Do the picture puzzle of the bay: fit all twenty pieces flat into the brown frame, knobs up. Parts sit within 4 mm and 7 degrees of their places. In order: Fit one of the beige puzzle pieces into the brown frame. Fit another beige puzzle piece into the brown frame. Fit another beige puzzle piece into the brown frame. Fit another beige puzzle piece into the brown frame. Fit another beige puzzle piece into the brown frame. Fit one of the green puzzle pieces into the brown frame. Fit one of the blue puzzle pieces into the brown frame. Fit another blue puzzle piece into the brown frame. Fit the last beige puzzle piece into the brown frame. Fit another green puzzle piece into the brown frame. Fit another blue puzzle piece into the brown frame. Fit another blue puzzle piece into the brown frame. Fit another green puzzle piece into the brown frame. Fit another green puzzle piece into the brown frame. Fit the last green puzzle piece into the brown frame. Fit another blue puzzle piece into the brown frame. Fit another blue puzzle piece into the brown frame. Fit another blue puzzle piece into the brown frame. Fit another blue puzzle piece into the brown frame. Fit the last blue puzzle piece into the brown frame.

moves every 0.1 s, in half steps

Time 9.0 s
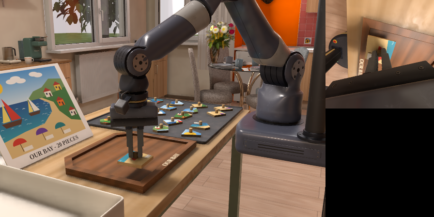C514 R481582441500600500400500494011e540475481

R495526490
R500516500500500500500
R502504502
hold
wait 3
R504498502
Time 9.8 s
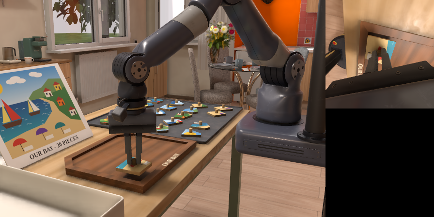C514 R481585440500600500400500494011e538478479

hold
hold
R502498502
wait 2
R500502498500500502500
R500508496498500504500
R500510498
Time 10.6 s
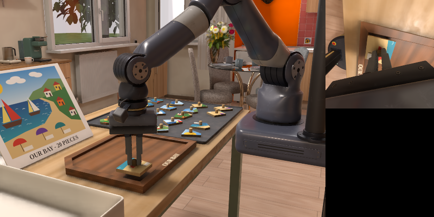C514 R481586440499600500400499494011e539478479

R500508500500502502500
R502506500
R502508500
R502508502
R500508500
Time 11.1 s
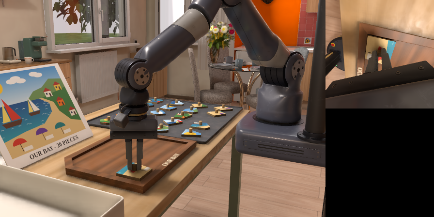C514 R481589439498600500400498495011e538479478

R502506500
R502504498
hold
hold
hold
R502498502500500500519
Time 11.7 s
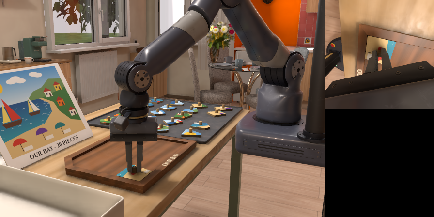C514 R481590439498600500400498495011e538480478

hold
hold
hold
hold
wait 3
R502484500
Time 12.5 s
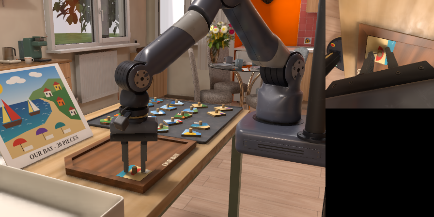C514 R481590439498600500400498495030e538480478

R504468506
R516458533
R531462564
R546476588
R555492607
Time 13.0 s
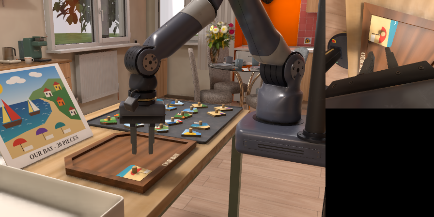C514 R487582451498600500400498495030e544469486

R558498613
R556498613
R556498613500500498500
R558498613
R556500611
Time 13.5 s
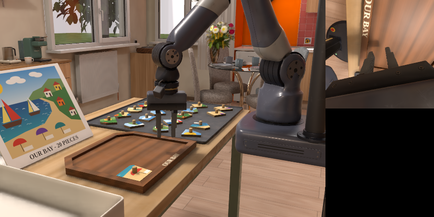C514 R503581482499600499400499495030e554458502

R556500611
R556498613
R556498615
R556500613
R558500615
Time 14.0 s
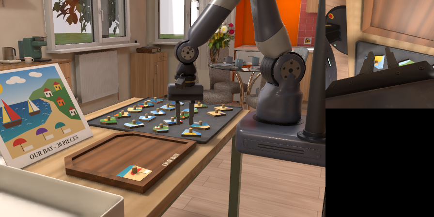C514 R516582510499600499400499495030e564451517

R556498613
R556498613
R556500615
R554500615502502498500
R552498613
